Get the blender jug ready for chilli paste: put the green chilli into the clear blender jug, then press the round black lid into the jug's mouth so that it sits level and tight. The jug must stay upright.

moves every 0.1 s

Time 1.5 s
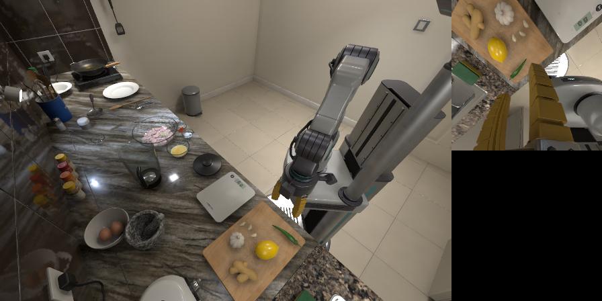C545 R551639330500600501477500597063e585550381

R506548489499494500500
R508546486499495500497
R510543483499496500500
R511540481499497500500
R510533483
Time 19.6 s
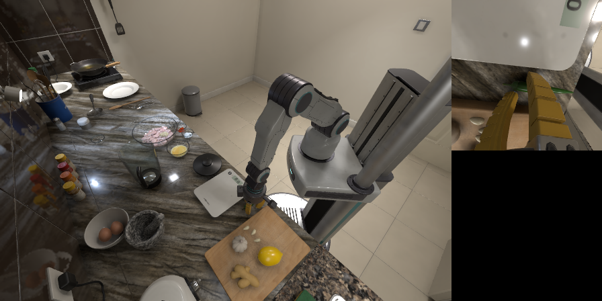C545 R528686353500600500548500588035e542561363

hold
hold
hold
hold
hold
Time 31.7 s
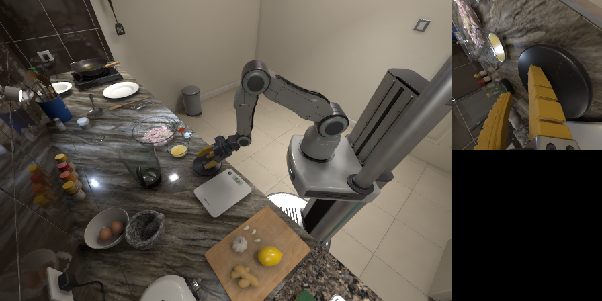C545 R473675410424564505564576496056e525570407

R500500501500500500460
hold
hold
hold
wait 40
R500494500
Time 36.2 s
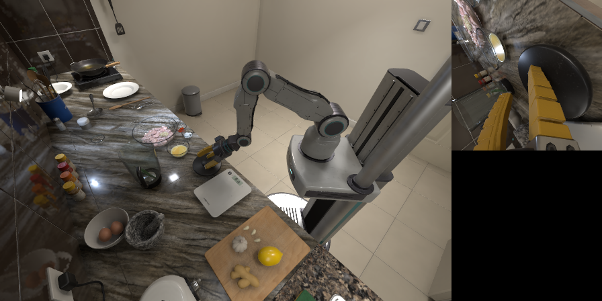C545 R473675410424564505564577496056e525570407

R500486500
R500480501
R500478501
R501480501
R501484501
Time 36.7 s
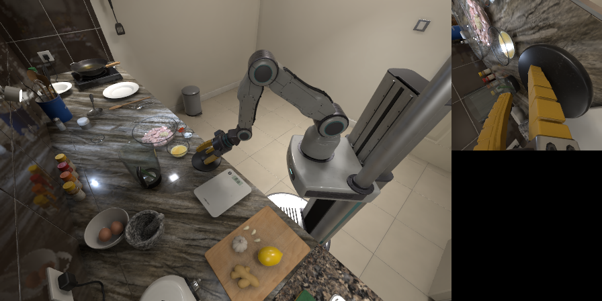C545 R473666410424565505564576496056e531561407

R500491501
hold
hold
hold
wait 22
R495490499
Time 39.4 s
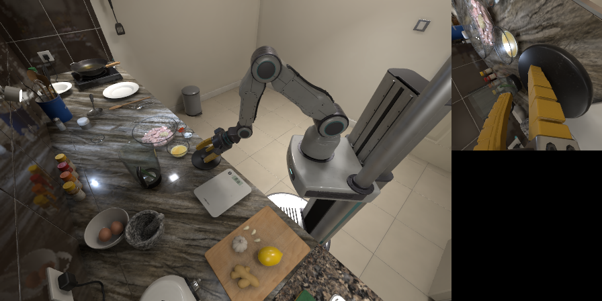C545 R473663410424564505564576496056e532559407

R489479497
R484469496500499500500
R481462495500499500500
R478457494500499500500
R477456493500498500500
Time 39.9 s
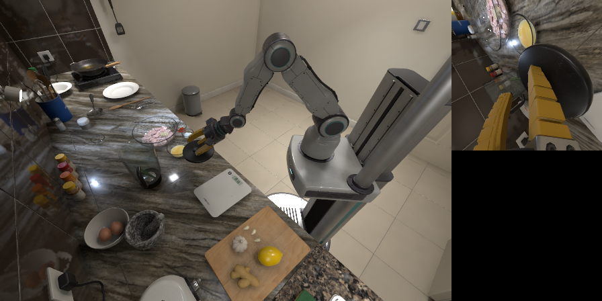C545 R464646408424564503564576497056e541548405

R477456493
R476456493500499501500
R473458492500498501500
R469462491
R462471490500498501500
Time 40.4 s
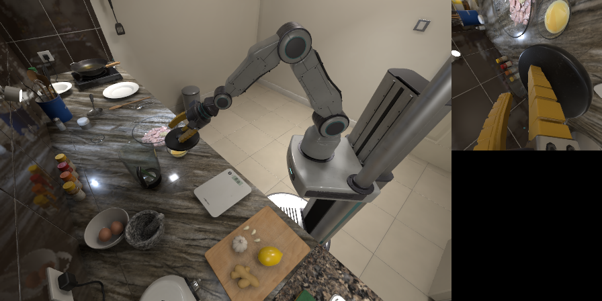C545 R449623403423564500564577499056e548542403

R457482488500497501500
R453492486500497500500
R452498485500497501500
R454501486501497501500
R456502487501497501500
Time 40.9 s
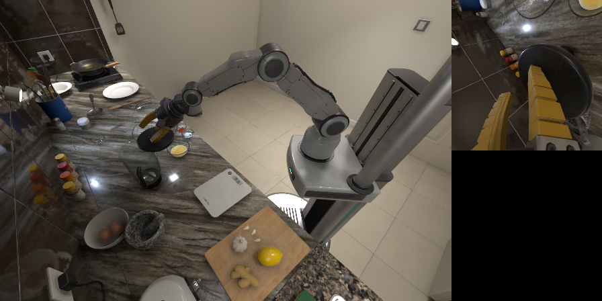C545 R424619395424565497565576503056e533557400

R461503488
R467504490499499501500
R474503493
R480503495
R488501497
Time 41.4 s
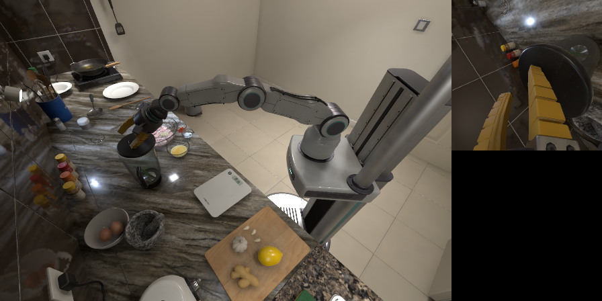C545 R407621389424565495565576504056e520581397

hold
R500498500
R501498500500500501500
hold
hold
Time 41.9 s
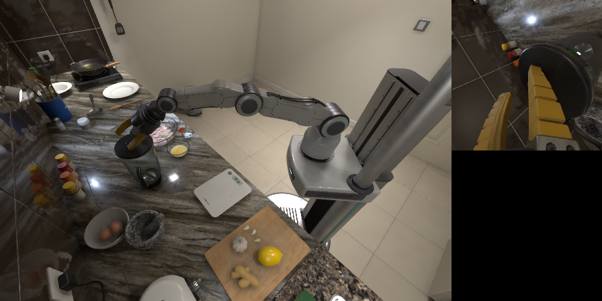C545 R406621389423564495564577504056e519584397

hold
hold
hold
R502498502
hold
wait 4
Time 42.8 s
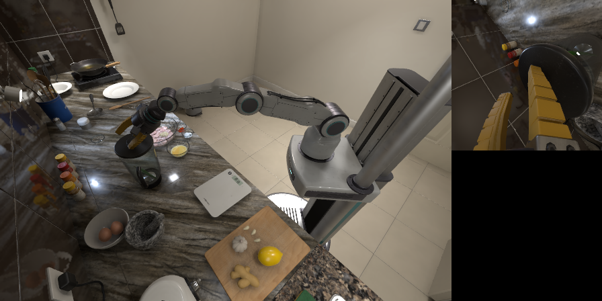C545 R406621389423564495564577504056e520583397

R501504500
R501509500
R501510500
R501508500
R501507500
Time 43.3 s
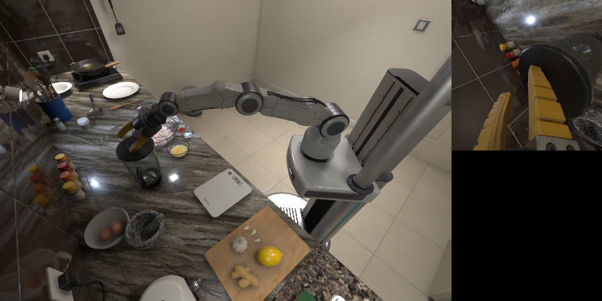C545 R406625389423564495564577504056e520583397

R501508501
R501507501
R501506501
R501506501
hold
hold
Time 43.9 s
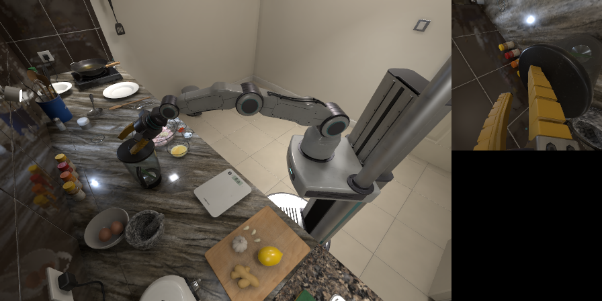C545 R406627389423563495563578504056e519584397

R501508501
R501509501
R501511501
R501512501500500499500
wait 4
R501506501
